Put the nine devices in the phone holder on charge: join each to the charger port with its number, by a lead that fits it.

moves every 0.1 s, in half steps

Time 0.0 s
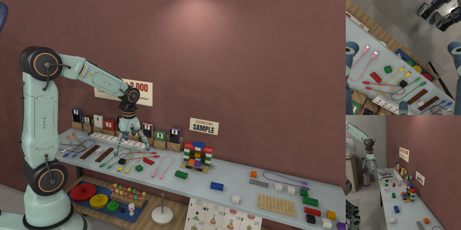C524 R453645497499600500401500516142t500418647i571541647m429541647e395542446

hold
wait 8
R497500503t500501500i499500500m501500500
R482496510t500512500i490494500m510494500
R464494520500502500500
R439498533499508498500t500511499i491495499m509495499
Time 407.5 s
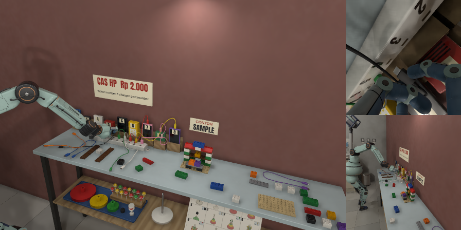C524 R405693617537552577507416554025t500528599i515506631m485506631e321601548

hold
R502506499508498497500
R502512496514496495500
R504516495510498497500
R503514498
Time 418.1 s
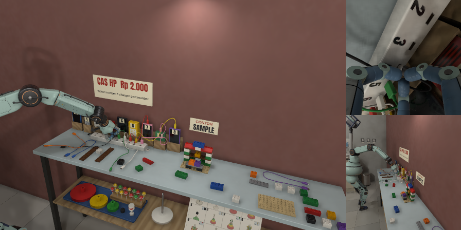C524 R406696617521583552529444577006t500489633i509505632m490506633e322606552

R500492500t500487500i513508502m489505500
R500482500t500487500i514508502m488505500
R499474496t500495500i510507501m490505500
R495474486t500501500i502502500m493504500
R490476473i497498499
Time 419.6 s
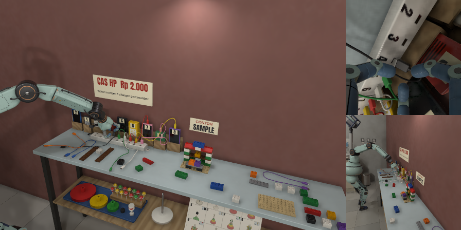C524 R405690617520583552530444578027t500479633i519511633m481511632e320601552

R503510532
R503510525
hold
hold
R504504512t500502500i499505502m502499500
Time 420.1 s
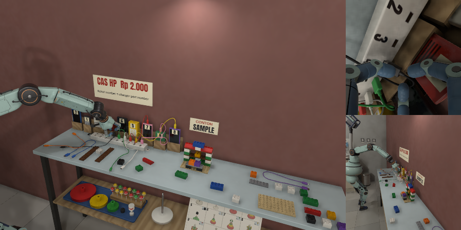C524 R405691621520583553529444577025t500479633i517505631m481511632e321605553

R506504515t500510500i496503502m509495500
hold
R504508512t500504500i496505503m504498500
Rt500503500i495505503m503498500
R503506508t500501500i495505503
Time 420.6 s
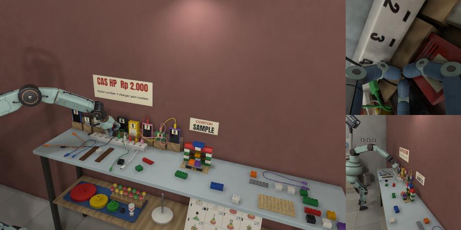C524 R405691622519582553528443577011t500487633i514500630m489507633e321606554

R504506502t500503498i496506500m504497497
R504504495t500507495i491503496m509494493
R505502489t500501500i498505502m500500501
R503500488t500498502i499505504m498502503
R501500484t500497502i501506504m496502503
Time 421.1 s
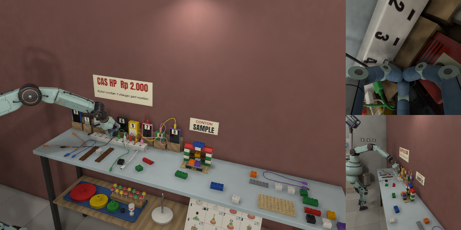C524 R406692620520583552529444577003t500490632i509504632m492505632e321605553

R500500483i500502501
R501498484
R501500484
R500504490
R500508497
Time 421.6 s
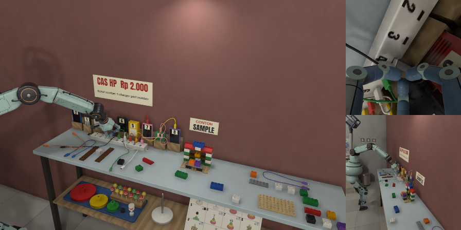C524 R406692616520583552530444577007t500488632i510506633m490505632e321603551

R500512500
R500512500
R500510500
R500510500
R500512500
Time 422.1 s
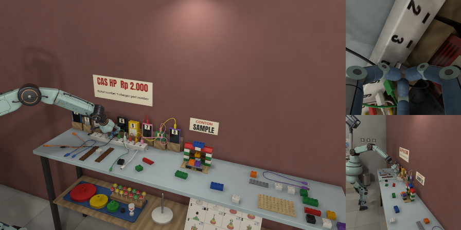C524 R406695616520583552530444577007t500488632i510506633m490506632e322605552

R501512502
R504510502
R504506502
hold
R498506501i501501501
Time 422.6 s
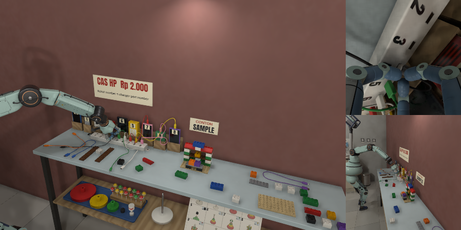C524 R406696617520583552529444577006t500488632i509505632m490506633e322607552

hold
hold
hold
R498494501t500489500i511507501m491505500
R500482500t500487500i513508501m489506500
R499476496i513508501m488507500
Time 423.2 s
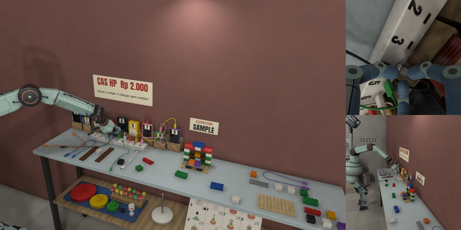C524 R406694617520583552529444578021t500481632i516509633m485509632e322605552

R496474488t500497500i505503500m491505500
R490476475t500501500i499499500
R485482466
R492490476m502499501
R499496491m504498501
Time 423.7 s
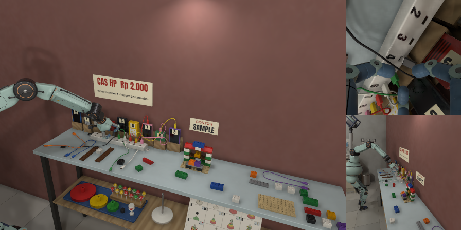C524 R404689611521583552529444577031t500478632i519511633m477513632e320597549

Rm505497500
hold
R500500503
R502502516
R502504530
